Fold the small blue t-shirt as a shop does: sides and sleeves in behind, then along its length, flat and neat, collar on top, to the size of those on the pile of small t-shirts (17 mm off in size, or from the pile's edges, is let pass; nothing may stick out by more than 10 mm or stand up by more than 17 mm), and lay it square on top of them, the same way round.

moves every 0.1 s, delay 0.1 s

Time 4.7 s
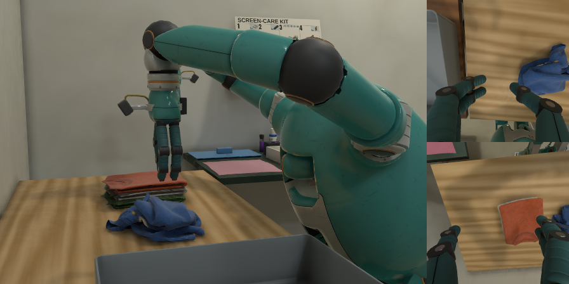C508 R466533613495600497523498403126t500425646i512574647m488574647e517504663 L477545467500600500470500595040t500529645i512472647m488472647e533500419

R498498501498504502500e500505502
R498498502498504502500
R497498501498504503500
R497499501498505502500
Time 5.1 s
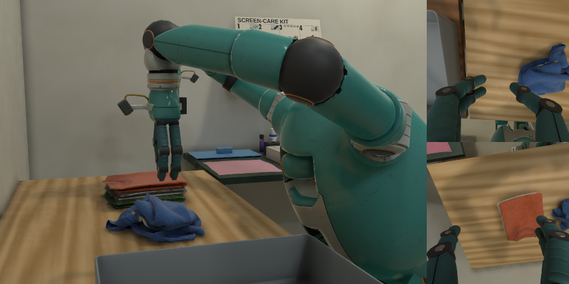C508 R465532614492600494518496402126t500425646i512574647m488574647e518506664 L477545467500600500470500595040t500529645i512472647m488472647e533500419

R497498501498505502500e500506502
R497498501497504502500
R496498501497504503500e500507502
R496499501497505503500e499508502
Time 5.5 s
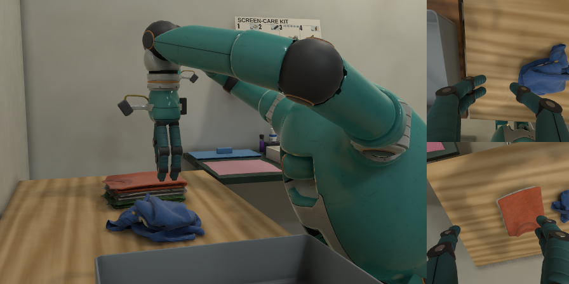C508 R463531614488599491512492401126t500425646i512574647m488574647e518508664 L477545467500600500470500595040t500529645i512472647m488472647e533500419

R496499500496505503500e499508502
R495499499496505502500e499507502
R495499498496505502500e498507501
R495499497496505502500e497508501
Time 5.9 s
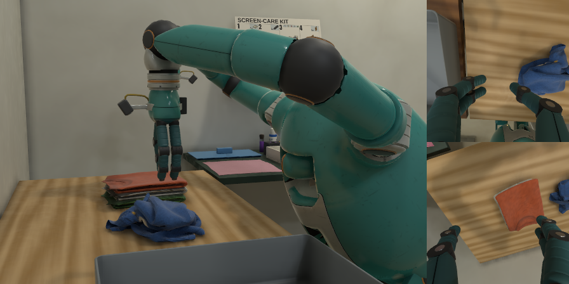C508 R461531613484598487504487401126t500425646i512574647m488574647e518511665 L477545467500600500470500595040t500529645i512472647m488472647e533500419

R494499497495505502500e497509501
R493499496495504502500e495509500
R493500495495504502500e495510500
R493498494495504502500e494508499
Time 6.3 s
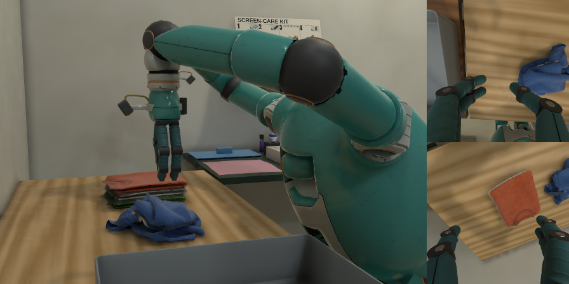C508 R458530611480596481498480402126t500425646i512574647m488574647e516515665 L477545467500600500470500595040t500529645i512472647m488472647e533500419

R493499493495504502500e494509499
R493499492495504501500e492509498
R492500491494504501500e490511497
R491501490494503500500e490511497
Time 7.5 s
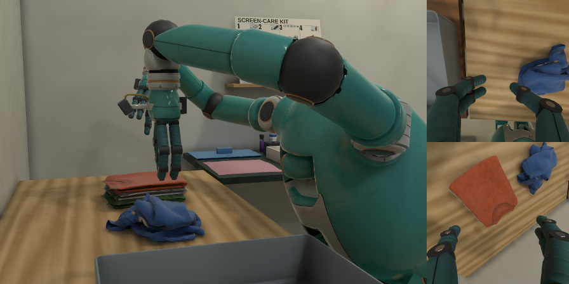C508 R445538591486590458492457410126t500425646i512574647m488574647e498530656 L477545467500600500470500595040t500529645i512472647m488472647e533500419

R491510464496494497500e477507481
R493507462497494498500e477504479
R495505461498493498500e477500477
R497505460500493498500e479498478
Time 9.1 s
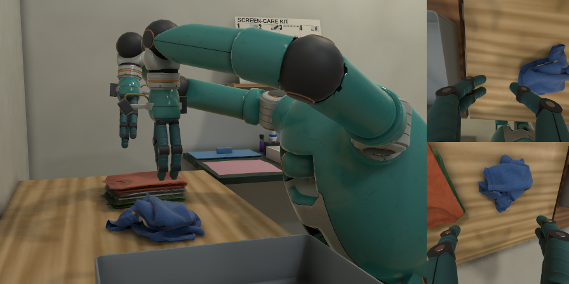C508 R446540533497596472524473407126t500425646i512574647m488574647e470511616 L477545467500600500470500595040t500529645i512472647m488472647e533500420

R503494484505498505500e500477482
R503495486505498505500e501478483
R502494488506498506500e502480485
R501494490506499506500e503481487
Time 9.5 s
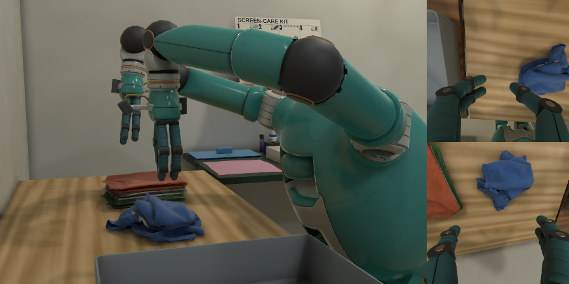C508 R447537527490597480529483406126t500425646i512574647m488574647e471502608 L477545467500600500470500595040t500529645i512472647m488472647e533500420

R501495492505499505500e504481488
R500495493504500505500e504483489
R500495494504500505500e504485490
R499495495504500504500e504487491
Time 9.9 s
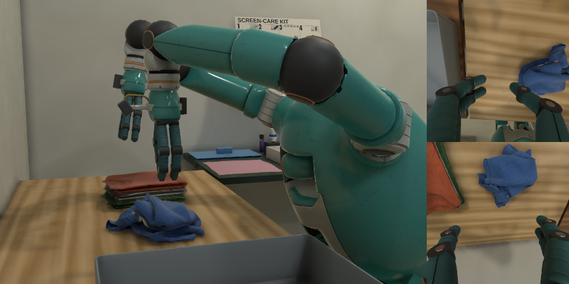C508 R447535524482597486530492405126t500425646i512574647m488574647e472495603 L477545467500600500470500595040t500529645i512472647m488472647e533500420

R499495496503500504500e504488492
R499495497503500504500e504489494
R500496498502500503500e504490496
R500497499502500502500e503493497
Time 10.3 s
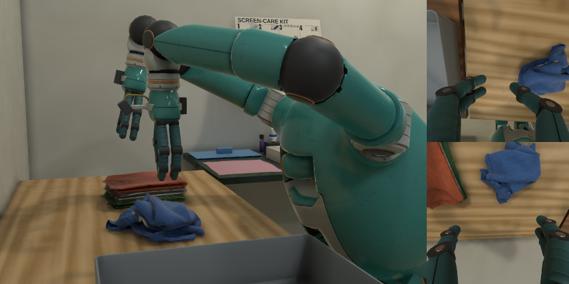C508 R447533523477597491530498405126t500425646i512574647m488574647e474490601 L477545467500600500470500595040t500529645i512472647m488472647e533500420

R499498499502500502500e502496497
Re502496498
R500499500
hold
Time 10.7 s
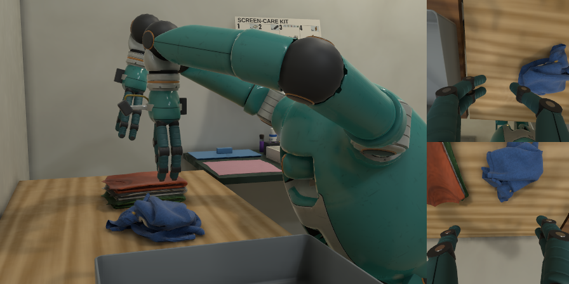C508 R446532523476597492530500405126t500425646i512574647m488574647e475488600 L477545467500600500470500595040t500529645i512472647m488472647e533500419

R500500500
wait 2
R499513496501500498500t500505500i500495500m500495500
R497525492501500496500t500512500i500488500m500488500
R496530490501500495500t500511500i500489500m500489500
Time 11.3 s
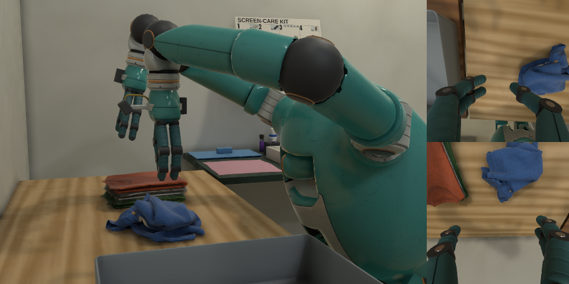C508 R446536522478597493530500405124t500428646i512570647m488570647e473491598 L477545467500600500470500595040t500529645i512472647m488472647e533500420

R496528490501500496500t500509499i500490499m500490499
R497528491502500496500t500507500i500489500m500489500
R497527492502500495500t500506500i500489500m500489500
R497526492501500495500t500506500i500489500m500489500e496510490
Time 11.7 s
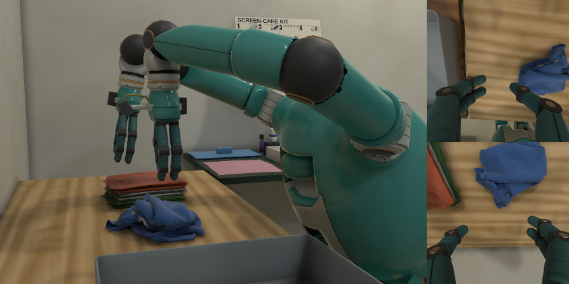C508 R445548518484599496530501405097t500441646i512555647m488555647e470497592 L477545467500600500470500595040t500529645i512472647m488472647e533500419

R497525493501500495500t500507500i500496500m500496500
R497524494501500495500t500507500i500496500m500496500
R498524494501500495500i500500499m500500499
R498522495501500496500t500505501i500492500m500492500
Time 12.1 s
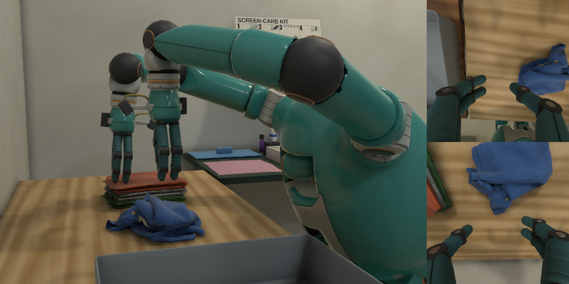C508 R443559515492600497530500405081t500449646i512548647m488548647e469502588 L477545467500600500470500595040t500529645i512472647m488472647e533500419

R498521495502500496500t500500499i500498500m500498500
R498520497502500495500t500501499i500498500m500498500
R499520497501500495500t500514499i500490500m500490500
R499519498t500502500i500501500m500501500
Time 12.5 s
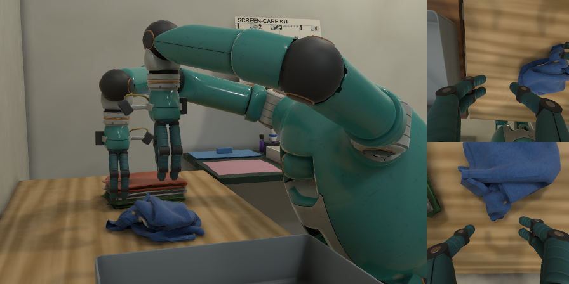C508 R443568513499600500530500405075t500452645i512544647m488544647e467508584 L477545467500600500470500595040t500529645i512472647m488472647e533500419

R500517499t500499500
R500516500
R500516499e498506498
R499516499e499504497
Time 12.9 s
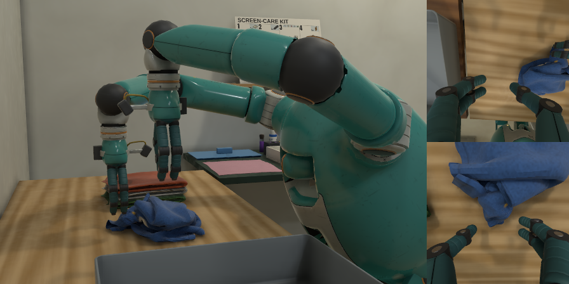C508 R443575513500600500530500405073t500454645i512544647m488544647e467512583 L477545467500600500470500595040t500529645i512472647m488472647e533500419

R499515499
R500514499
R500513500
R500512500
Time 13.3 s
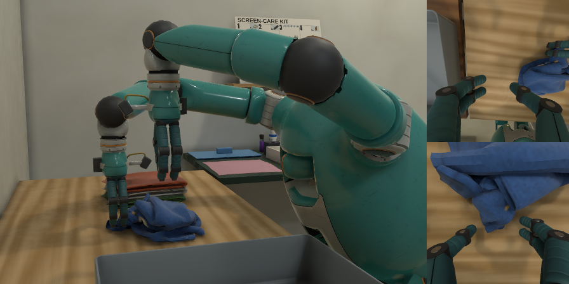C508 R442582512500600500530500405074t500454645i512545647m488545647e466514583 L477545467500600500470500595040t500529645i512472647m488472647e533500419

R500511500
R500507500
R500502500
hold
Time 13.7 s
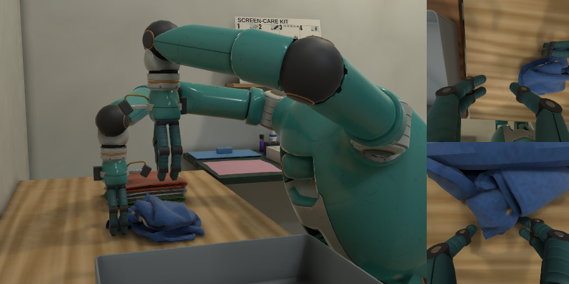C508 R442586512500600500530500405074t500454645i512545647m488545647e466516583 L477545467500600500470500595040t500529645i512472647m488472647e533500419

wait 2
R501501500t500504500i500496500m500496500
Rt500505500i500495500m500495500
R502502500t500505500i500495500m500495500
Rt500505500i500495500m500495500
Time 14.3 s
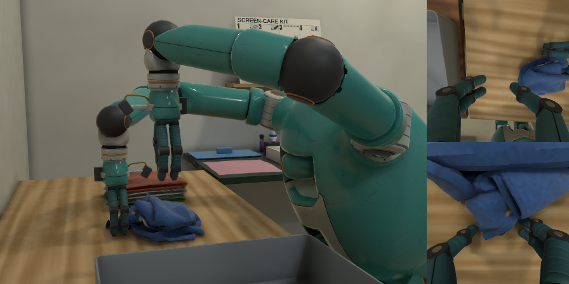C508 R443586512500600500530500405067t500458645i512541647m488541647e466516583 L477545467500600500470500595040t500529645i512472647m488472647e533500419

R501501500t500505500i500495500m500495500
Rt500505500i500495500m500495500
Rt500505500i500495500m500495500
Rt500505500i500495500m500495500
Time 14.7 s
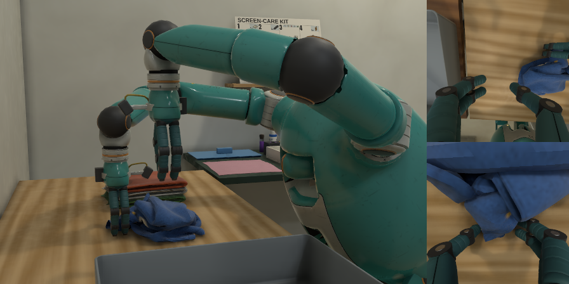C508 R443586512500600500530500405056t500463645i512536647m488536647e466516583 L477545467500600500470500595040t500529645i512472647m488472647e533500419

Rt500505500i500495500m500495500
Rt500505500i500495500m500495500
Rt500505500i500495500m500495500
Rt500505500i500495500m500495500
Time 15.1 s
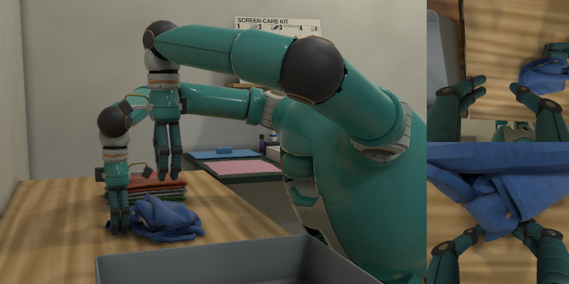C508 R443586512500600500530500405045t500469645i512530647m488531647e466516583 L477545467500600500470500595040t500529645i512472647m488472647e533500419

Rt500505500i500495500m500495500
Rt500505500i500495500m500495500
Rt500505500i500495500m500495500
Rt500505500i500495500m500495500
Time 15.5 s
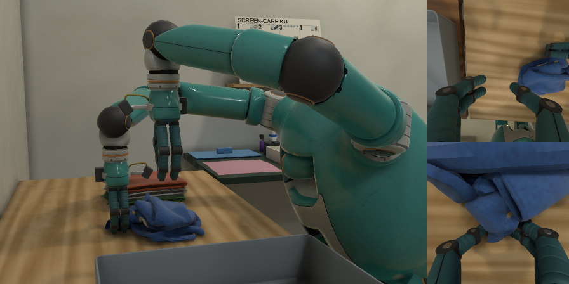C508 R443586512500600500530500405033t500475646i512525647m488526647e466516583 L477545467500600500470500595040t500529645i512472647m488472647e533500419

Rt500505500i500495500m500495500
Rt500505500i500495500m500495500
Rt500505500i500495500m500495500
Rt500505500i500495500m500495500
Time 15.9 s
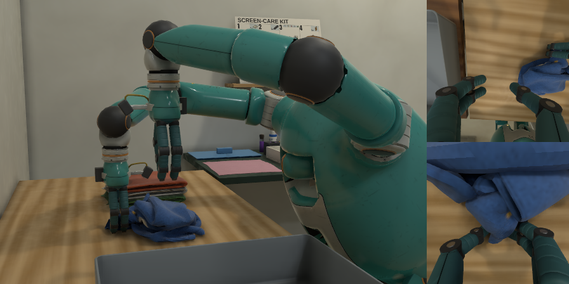C508 R443586512500600500530500405022t500480646i512519647m488520647e466516583 L477545467500600500470500595040t500529645i512472647m488472647e533500419

Rt500505500i500495500m500495500
Rt500505500i500495500m500495500
Rt500505500i500495500m500495500
Rt500506500i500494500m500495500
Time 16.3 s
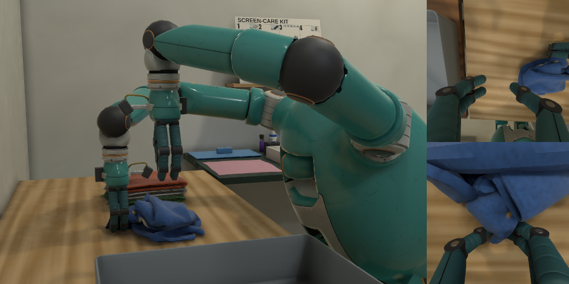C508 R443586512500600500530500405011t500485646i512513647m488514647e466516583 L477545467500600500470500595040t500529645i512472647m488472647e533500419

Rt500506500i500494500m500495500
Rt500506500i500494500m500494500
Rt500507499i500493499m500494499
Rt500508499i500492499m500493499
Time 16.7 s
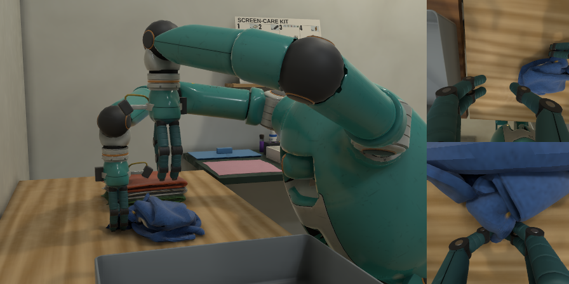C508 R443586512500600500530500405003t500489647i512509648m488510647e466516583 L477545467500600500470500595040t500529645i512472647m488472647e533500419

Rt500503498i500491498m500493499
Rt500503498i500496498m500493499
Rm500492499
Rt500512495i500491496m500493496
Rt500524488i500481491m500484491
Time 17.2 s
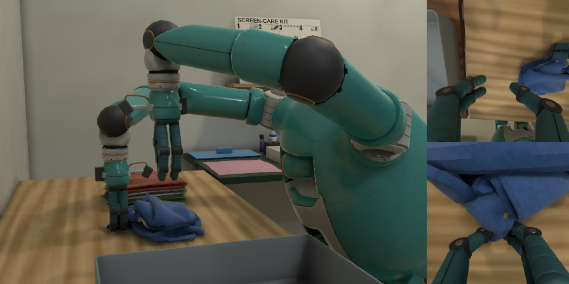C508 R443586512500600500530500405002t500488647i512508648m488506648e466516583 L477545467500600500470500595040t500529645i512472647m488472647e533500419

Rt500534479i500472485m500476485
Rt500536476i500471483m500474484
hold
Rt500535477m500474485
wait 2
R500494500
R500485501
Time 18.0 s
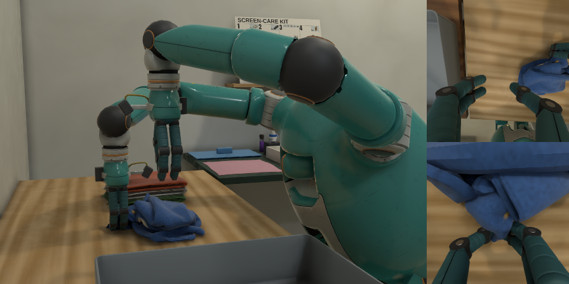C508 R443585512500600500530500405000t500490646i512506648m488506647e466516583 L477545467500600500470500595040t500529645i512472647m488472647e533500419

R500479501
R500478501
R500478501
R500476501e503485500
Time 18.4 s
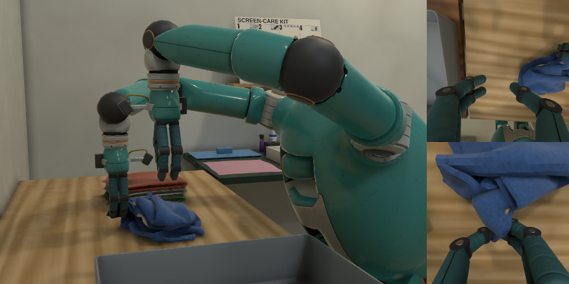C508 R443576513500600500530500405000t500490646i512506648m488506647e467512584 L477545467500600500470500595040t500529645i512472647m488472647e533500419

R500475502500500503500
R500474502499500506500
R501473503498500507500
R501473503498500507500
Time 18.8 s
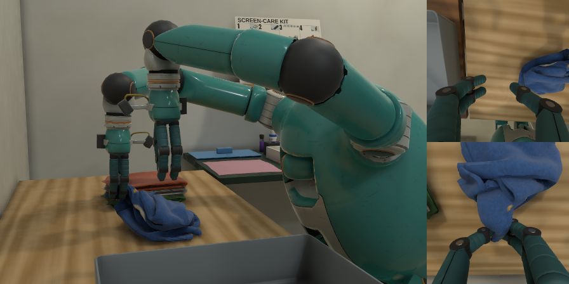C508 R443565514493600498530500405000t500490646i512506648m488506647e468505587 L477545467500600500470500595040t500529645i512472647m488472647e533500420

R500472503498500507500
R501471504498500506500
R501470504498500507500e507481512
R500469505498500507500
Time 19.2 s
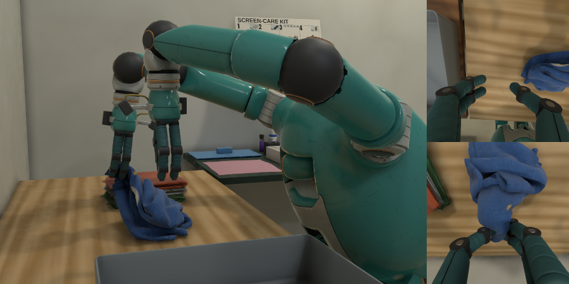C508 R443552515483598495530500405000t500490646i512506648m488506647e470498591 L477545467500600500470500595040t500529645i512472647m488472647e533500419

R501468505498500507500
R501468505498500507500
R501466505498500507500
R500465506498500507500
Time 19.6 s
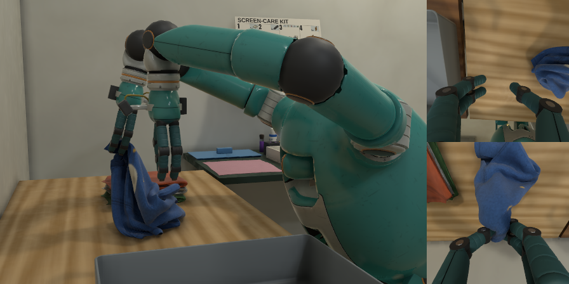C508 R444538517473596492530500405000t500490646i512506648m488506647e473491595 L477545467500600500470500595040t500529645i512472647m488472647e533500419

R500464506498500507500e509483509
R500466506498500506500e510483508
R501479504499500504500
R500493501
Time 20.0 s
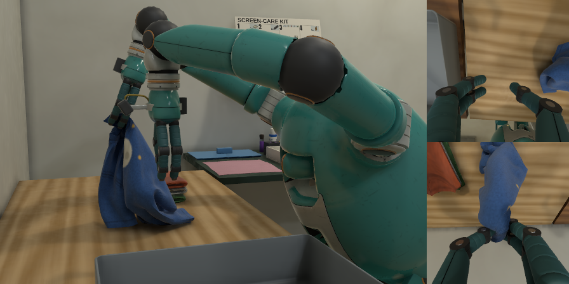C508 R444525519464593489530500405000t500490646i512506648m488506647e477485598 L477545467500600500470500595040t500529645i512472647m488472647e533500420

hold
R500500500
hold
hold
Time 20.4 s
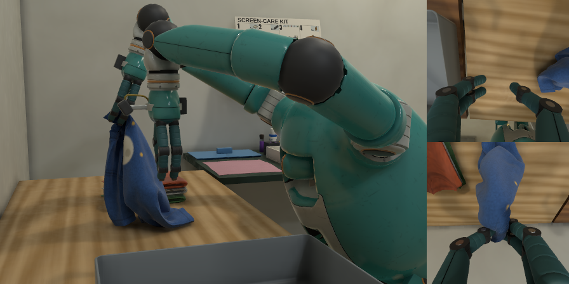C508 R444525519464593489530500405000t500490646i512506648m488506647e477485598 L477545467500600500470500595040t500529645i512472647m488472647e533500420

hold
hold
hold
hold
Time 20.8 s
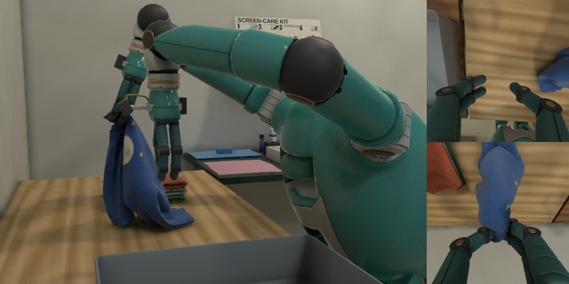C508 R444525519464593489530500405000t500490646i512506648m488506647e477485598 L477545467500600500470500595040t500529645i512472647m488472647e533500420

hold
hold
hold
hold
hold
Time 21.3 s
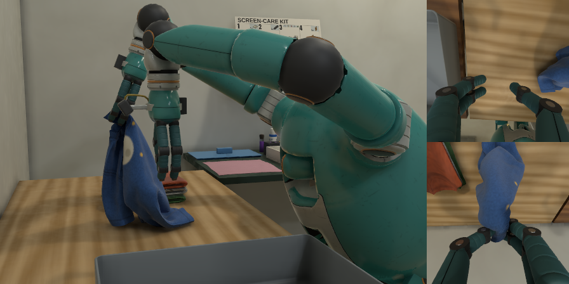C508 R444525519464593489530500405000t500490646i512506648m488506647e477485598 L477545467500600500470500595040t500529645i512472647m488472647e533500419

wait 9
R503489498498495503500 L502496500501504505500t500504500i500496500m500496500
R506478496495489506500 L504492500503508510500t500513500i500487500m500487500
R508473496494487507500 L505490499503509512500t500514500i500486500m500486500
R508475497495486507500 L505491499503509512500
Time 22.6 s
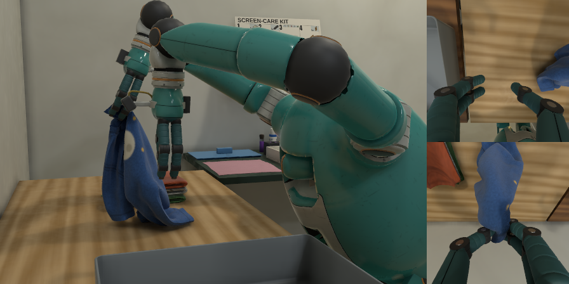C508 R445519518461590481540498408000t500490646i512506648m488506647e478484602 L478543467491600503477495597055t500537645i512465647m488465647e539500416

R507477497495486508500 L504491500503509512500
R506477497495487508500 L504491500503510512500t500502500
R506478497495487507500 L505491499504510512500
R507479497494486507500e505498515 L505491499504509511500
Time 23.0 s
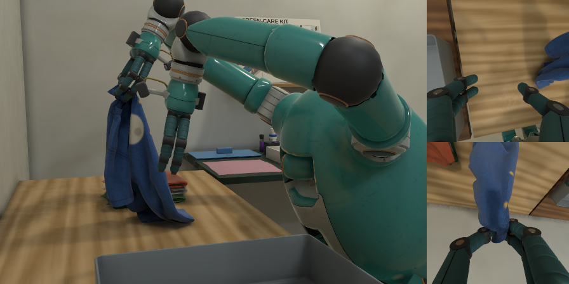C508 R448508516456583466558497418000t500490646i512506648m488506647e479483608 L479539467474596510493488599069t500544645i512458647m488458647e548501410

R507481497494486507500 L504491499503509511500
R506482498495487507500 L504492500503510512500
R505485498495487507500 L504492499503510512500
R505486498494486507500 L504491499503509512500
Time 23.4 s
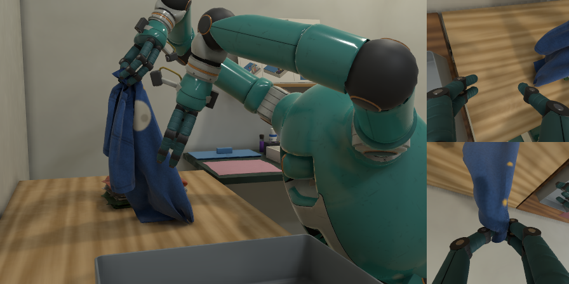C508 R451500515456575451573498432000t500491646i512506647m488506647e481484614 L481535467460590519509483598069t500544645i512458647m488458647e558502406

R505487499494487505500 L505491499503509512500
R505487499494487503500 L505492499504509512500
R505488499494487502500 L504492499504509512500
R505489499494487501500 L504492499503510512500
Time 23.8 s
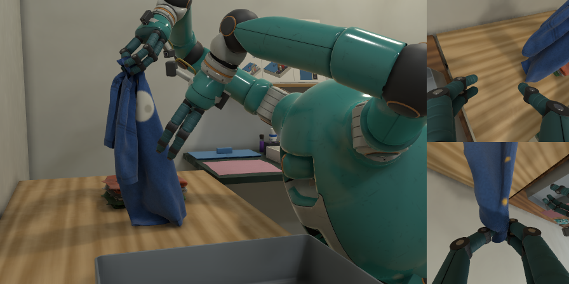C508 R453494514462567436585499447000t500491646i512506647m488506647e481487619 L483531467448580530525482595069t500544645i512458647m488458647e569504402

R504489499494487501500 L504491499503510512500
R504489499494487501500 L504491500503509511500
R504490499495487501500e500506507 L504492499504509511500
R504491499495487502500 L504493499504510512500
